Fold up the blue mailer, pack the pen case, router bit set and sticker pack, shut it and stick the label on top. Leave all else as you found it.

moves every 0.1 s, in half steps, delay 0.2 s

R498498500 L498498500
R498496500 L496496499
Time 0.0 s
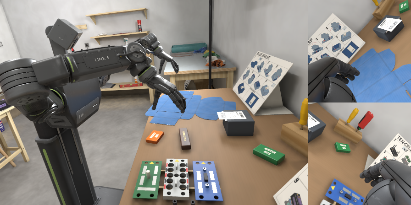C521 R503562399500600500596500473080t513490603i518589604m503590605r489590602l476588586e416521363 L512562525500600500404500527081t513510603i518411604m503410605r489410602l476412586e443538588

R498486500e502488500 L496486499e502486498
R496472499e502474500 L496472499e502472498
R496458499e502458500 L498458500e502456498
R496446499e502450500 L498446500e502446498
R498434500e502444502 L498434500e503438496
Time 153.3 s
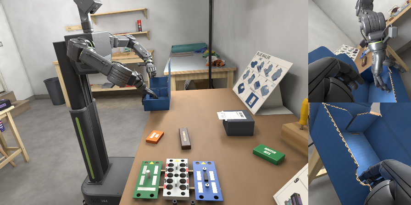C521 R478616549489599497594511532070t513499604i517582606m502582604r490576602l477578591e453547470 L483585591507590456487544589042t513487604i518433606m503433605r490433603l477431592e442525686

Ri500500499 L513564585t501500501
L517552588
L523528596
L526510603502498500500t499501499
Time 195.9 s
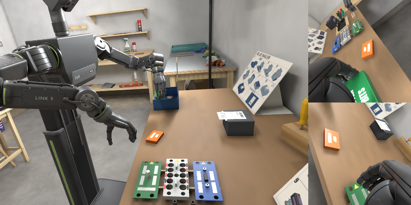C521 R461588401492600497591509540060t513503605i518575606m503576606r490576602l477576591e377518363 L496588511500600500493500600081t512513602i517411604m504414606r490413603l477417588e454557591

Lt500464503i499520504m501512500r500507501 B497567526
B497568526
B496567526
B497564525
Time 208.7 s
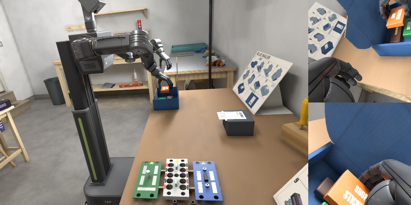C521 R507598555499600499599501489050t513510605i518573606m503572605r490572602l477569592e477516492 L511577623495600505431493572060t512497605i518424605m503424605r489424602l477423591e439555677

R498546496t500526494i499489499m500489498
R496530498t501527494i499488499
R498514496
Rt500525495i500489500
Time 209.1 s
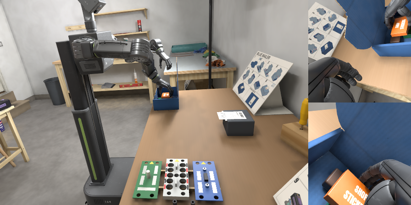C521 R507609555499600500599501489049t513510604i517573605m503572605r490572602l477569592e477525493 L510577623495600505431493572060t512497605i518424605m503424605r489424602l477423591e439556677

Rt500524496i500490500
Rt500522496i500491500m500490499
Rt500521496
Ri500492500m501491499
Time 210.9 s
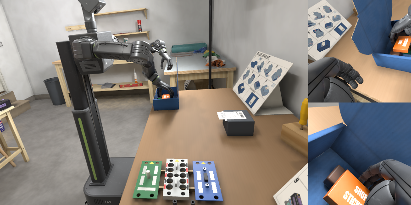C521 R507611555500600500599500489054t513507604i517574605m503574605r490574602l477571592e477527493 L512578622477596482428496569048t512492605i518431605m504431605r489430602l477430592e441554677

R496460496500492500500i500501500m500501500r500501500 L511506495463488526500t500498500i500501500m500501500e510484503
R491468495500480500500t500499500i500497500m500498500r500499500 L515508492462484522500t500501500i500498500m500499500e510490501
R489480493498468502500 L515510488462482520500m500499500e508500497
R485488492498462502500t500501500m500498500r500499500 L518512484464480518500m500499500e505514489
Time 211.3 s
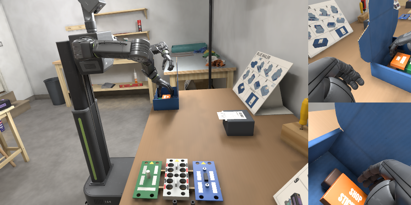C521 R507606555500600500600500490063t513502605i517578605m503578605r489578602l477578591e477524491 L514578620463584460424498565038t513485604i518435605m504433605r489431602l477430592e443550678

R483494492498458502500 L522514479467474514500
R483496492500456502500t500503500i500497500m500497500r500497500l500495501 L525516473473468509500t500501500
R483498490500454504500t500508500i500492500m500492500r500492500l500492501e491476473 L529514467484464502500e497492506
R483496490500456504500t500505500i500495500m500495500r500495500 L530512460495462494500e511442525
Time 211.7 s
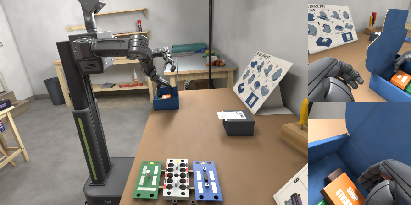C521 R505604554499600499599501512060t513503605i517576605m503576605r490576602l477578591e476519487 L517580617461568438417502556044t512489605i518432605m504432605r489431602l477430592e444551677

R487496491500462502500t500504500i500495500m500495500r500495500l500495500 L526510465507466491500e524404532
R487498493500470502500t500504500i500496500m500496500r500495500e491498477 L519510476513470492500e533394525
R489500495500474502500m500496500r500496500e491508477 L514508482515476494500e536394514
R489502495500476502500t500506500i500497500m500498500e492508479 L510506485515478494500e539396504
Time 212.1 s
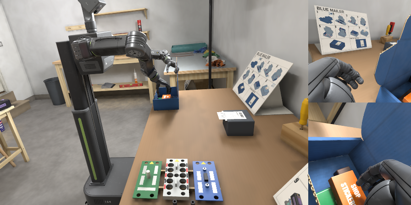C521 R502603552498600498593503537048t513508605i517570605m503570605r490570602l477569592e474515482 L523582611475564428407506537045t512489605i518432605m504432605r489431602l477430592e445545680

R491500495500476502500t499500500i500499500m500499500e494498487 L510504485518480496500e547396491
R491500493500478502500t500505500i500497500m500498500e493492489 L511504487518480498500e552398480
R491500493500478502500t500499500i501500500m500499500 L511506487520480498500
R489504493500476500500e492506485 L515508488510478501500
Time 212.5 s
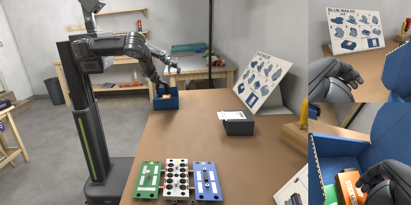C521 R501604552497600497586504551040t513513605i517566605m503566605r490566602l477568592e473516479 L527584607487571431403506524045t512489605i518432605m504432605r489431602l477430592e452527681

R489510495500476500500t500498500i500501500m500501500e494512487 L519510486494476505500
R492520497500482500500e497520492 L522514479481474508500
R494530499500490502500 L523516475473472511500
R496530498 L535518468477476509500
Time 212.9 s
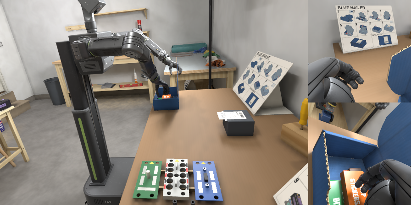C521 R499605551497600497577505563040t513513605i518565605m503565605r490566602l477568592e472516476 L530585605496574433401505512045t512489605i518432605m504432605r489431602l477430592e459515677

R498518498 L550516458
L554516446
L549516436
Ri500502501 L535514432e545524449
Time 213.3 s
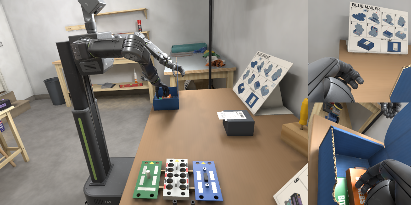C521 R499608551497600497574505567039t513513605i517565605m503565605r490566602l477568592e471519476 L536588600502565424400500497045t512489605i518432605m504432605r489431602l477430592e463523674

L516510430e535520456
Rm500502501 L502508443
L496504466
Ri500503501
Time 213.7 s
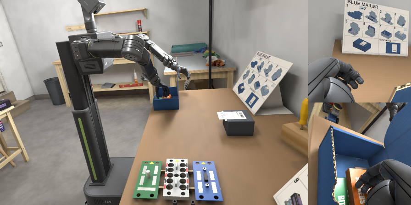C521 R499608551497600498574504567039t513513605i518564605m503565605r490566602l477568592e471519476 L544591589502564423400500497045t512489605i518432605m504432605r489431602l477430592e471526665

Rm500502501
hold
Ri500504501
Rm500503501
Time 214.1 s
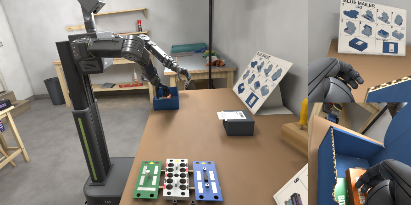C521 R499608551497600498574504567039t513513605i518565605m503565605r490566602l477568592e471519476 L543591585502564424400500497045t512489605i518432605m504432605r489431602l477430592e473527663

hold
L502498498
Ri500504500
hold
L500500498
Ri500504500
Ri500505501m500503501
L494500501
L477500507
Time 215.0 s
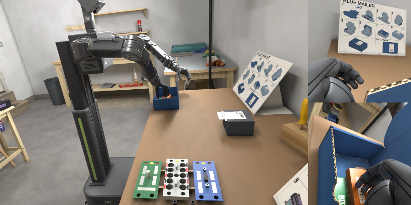C521 R499608551497600498574504567040t513513605i518565605m503565605r490566602l477568592e471519476 L544591584502564424400500497045t512489605i518432605m504432605r489431602l477430592e473527663

L457502515
L443502514
L438504507
L441504490
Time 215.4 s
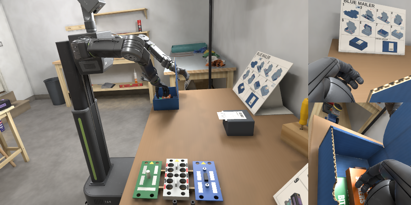C521 R499608551497600498574504567040t513513605i518565605m503566605r490566602l477568592e471519476 L539591586503565424400500497044t513489605i518432605m504432605r489431602l477430592e471527665

L447504474t500503500
L457500458t500505500
L470498447t500504500i500502500m500502500r500503500l500502500
Ri500506501m500503502 L481496442t502505500
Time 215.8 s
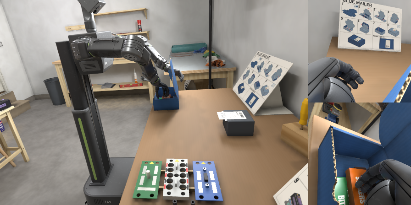C521 R499608551497600498574504567040t513513605i518565605m503566605r490566602l477568592e471519476 L530592584503565424400500496039t512484604i518432605m504432605r489431602l477430592e466529670

L492496447t502502500i500503500m500503500r500503500l500503500
L498496460t502498500i500501500m500501500r500503500l500503500
Ri500506500m500503501 L501498474t503489499i500505500m500502500r500504500l500504500
Ri500506500 L502498484t504477495i500511499m500505499r500504500
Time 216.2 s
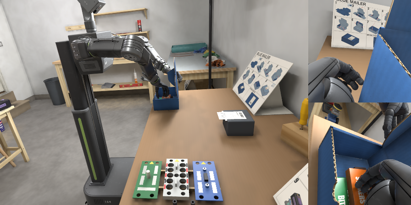C521 R499608551497600498574504567040t513513605i518565606m503566606r490566602l477568592e471519476 L527592576502565424400500497038t510485604i518435605m504434605r490434602l477433592e469530667

L503500488t504477494i500512498m500506499r500503500l500503500
Ri500506500 L503500488t504473489i499515496m500509498r500504500l500504500
L503500488t503481492i499514496
Lt503485493i500515495m500506498
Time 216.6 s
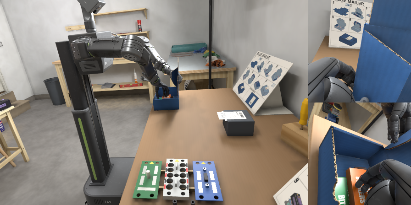C521 R499608551497600498574504567041t513513605i518566605m503566605r490566602l477568592e471519476 L527591573502565424400500497014t512468601i518442604m504439604r490439602l477437592e471531665

L501498490t502491496m500505498
L501498492t502487494i500517494m500509498r500505500l500505500
L503498492t502487494i499515495r500506500l500506500
L503498492t503486493l500506500
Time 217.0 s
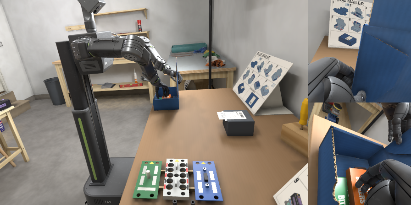C521 R499608551497600498574504567040t513513605i518565605m503566605r490566602l477568592e471519476 L528592572503564424400500497001t513460598i518448603m503445603r490441602l477440592e472531664

L503498490t503484492i500515495m500507498r500505498l500504500
Lt503483491r500505498l500503500
R496512496498500502500m500502502 L501500490i500516494m501507498
L501500490t504482491m501508498l500502500
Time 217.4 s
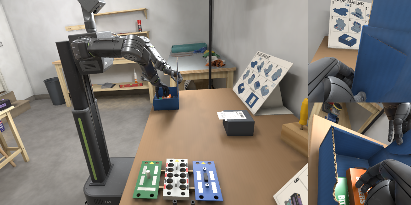C521 R499608551497600497574504567040t513513605i517565605m503566605r490566602l477568592e471519476 L528591572503564424400500496000t512461599i518450604m503448603r489446602l477447592e472531663

R496512498
Ri501506501
Rm501503502 Lt503483492i497514494r501503499
L495500492t502488495i498510496m500506498
L493500493t501493497i499507497m500504498r500502500
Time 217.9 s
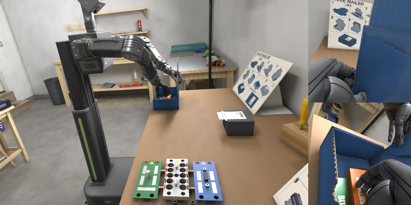C521 R499608551498600497574504567040t513513605i517566605m503565605r490566602l477568592e471519476 L529591572503564424400500496000t512461600i519450604m504448604r489447602l477449592e472531663

Ri501505500 L491500493t501498499i501503499m500501499r500501500
Rm501504501 L491500493t501500500i501500500m501500500r499500500l500499500
L491500493t501501500i501499500m500499500r500499499l500498500
L491500495i501500500
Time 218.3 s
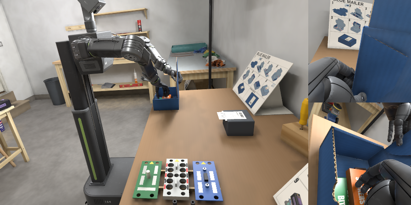C521 R500608551498600498574503567040t513513605i518566606m503565605r490566602l477568592e471519476 L528591571503564424400500497001t512462601i518449604m503447604r489445602l477449592e472531663

L492502501t501501500i501500500m500499500r500499500l500498500
Ri500504500 L493502507t501503500i501498500m500498500r500498500l500496500
L493502511t501514502i500491500m500492500r500493500l500491500
L496502515t502513502i499494500m500496500r501497500l500494500
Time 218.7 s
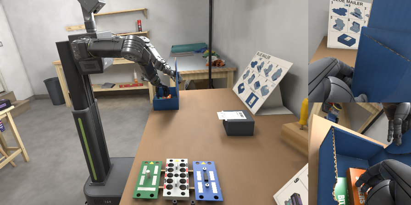C521 R499608551498600498574503567041t513513605i518567605m504566605r490566602l477568592e471519476 L527591571503564424400500497006t511464601i520447605m504444605r489443602l476447592e472531663

Ri500503501 L498500518t502520502i498490500m500491499r501493500l500492500
Ri500502501 L499500524t502516501i498496500m500497500r500498500l500496500
L500500532t502519501i499494501m500494501r500495500l500493500
L503500542t501511501m500498501
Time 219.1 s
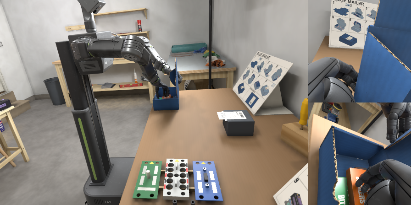C521 R499608551498600498574503567041t513513605i518567605m504566605r490566602l477568592e471519476 L527591574502564424400500497032t513482603i518437605m504436605r490436602l476437592e470531665

Ri500502500 L506500556t499502500i500497500m500497500r500496500l501495500
L507500564t499496501r500498500
Ri500501500m500503501 L505500548t499495500l500498500
Ll500499500
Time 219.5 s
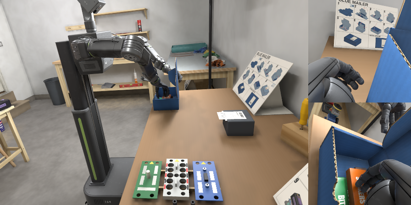C521 R499608551497600498574503567041t513513605i518567605m504566605r490566602l477568592e471519476 L527591582502564424400500497048t513494604i518433605m504433605r489432602l477431592e467530669

hold
hold
R496508498 L496498504
R496486498i500501501 L475496531508508497500
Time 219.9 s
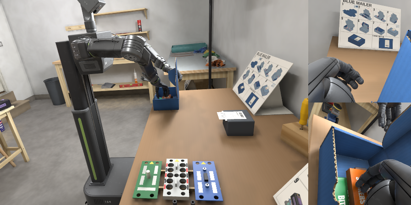C521 R499608551497600498574503567041t513513605i518567605m504566605r490566602l477568592e471519476 L528591586502564424400500497045t513490604i518432605m504432605r489432602l477430592e464530672

R493458493498502502500t500498500i500503501m500506501r500502500l500502500 L450494554515518492500
R483428472508510503500i500502500 L414494546523526489500
R470414443519520504500i500500499m500500499l500502500 L389498516525532489500
R466428411527528505500m500498499 L384500487529534489500
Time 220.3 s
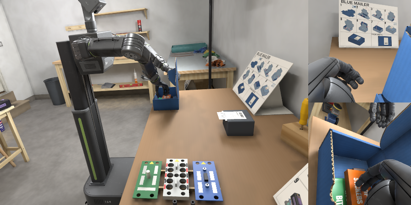C521 R499604550496600497575504566045t513512605i518569606m504570606r490567602l477569592e471517475 L523591592500569427400503503045t513490604i518432605m504432605r489432602l477430592e460527675

R472450390531534507500m500497499 L394502469529534487500
R481472381533534506500 L417502457529534487500
R485482379533534506500e364530394 L436502449529534489500e537476474
R487486379533534506500e357532409 L447502443531534489500e552480460
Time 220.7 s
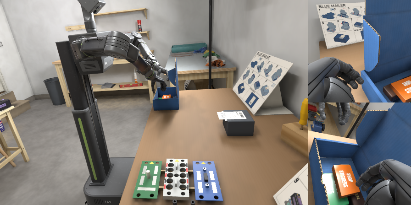C521 R494592536495599514585497553045t513511605i518568605m504569605r490568602l477570592e458513457 L504592591493580440403508523045t513490604i518432605m504432605r489432602l477430592e455521680

R489488381531534507500e359532429 L453500441531534489500e555480456
R507490401531534507500e396520455 L467500439529536487500e562478445
R528492424531536505500e441512478 L481500440529534487500e567474434
R549494448533536504500e481508494 L493502440529534487500e568472424
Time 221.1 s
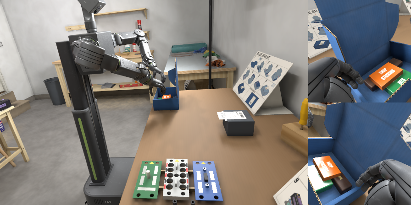C521 R493589515496594534594492533045t513511605i518568605m504568605r490568602l477570592e434518440 L495592582489590458410509543045t513490604i518432605m504432605r489432602l477430592e462517674

R560496461533534504500e502510502 L498502442529532489500t500497500i500502500m500502500r500502500l500502500e564470421
R565496467533534506500 L498502442529534489500t500494500i500503500m500501500l500503500e559474413
R563496469531534507500 L499500440529534487500t500498500i500502500m500502500l500501500e554470409
R563496469531534505500 L507506437529534487500t500494500i500503500m500502500l500501500e552476402
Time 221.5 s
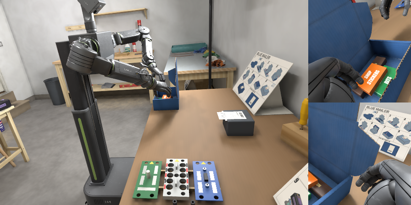C521 R502588507502585552599491511045t513511605i518568605m504568605r490568602l477570592e426520437 L494593572489597477422506562043t513488604i518433605m504433605r489432602l477431592e474513662

R563496469531536505500 L515514438529532487500t500501500i500500501m500501500e545484400
R563496467533536504500 L522526441525528487500i500499500e538500407
R565498471531534505500 L523538449521524490500i500499500e530520422
R571502488523526504500 L518554464e522540441
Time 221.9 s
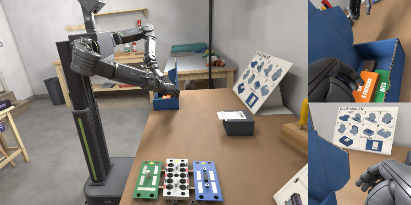C521 R513588501511574567599495489045t513511605i518568605m504568605r490568602l477570592e429523438 L496595562493600497436498577038t513485604i518435606m504434605r489433602l477432592e483508646

R576508512514516500500 L514566478506508497500
R574512534506508499500 L507564491
R566514549 L502550500
R547510561 L498528502
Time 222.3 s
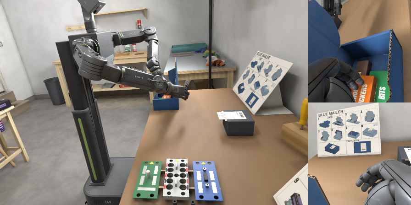C521 R526588500519565574597500475045t513511605i518568605m504568605r490568602l477570592e434528441 L500605555496600505443494582040t513487604i518434605m504434605r489433602l477432592e488513634

R530510567
R514506551 L496514504
R507504527 Li500498501
Lm500499501
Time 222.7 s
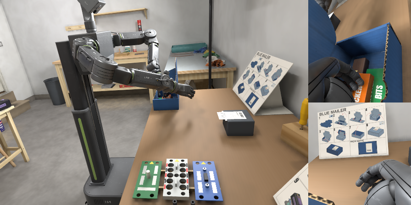C521 R534590510520564574597500474045t513511605i518568605m504568605r490568602l477570592e443535447 L500608555498600504444496582039t513487604i518436605m503435605r489433602l477432592e488519633

L496514504
Li500497501
hold
Li500496501m500498501
R500500504
R501500506 Li500495501
R501500506 Lm500497501
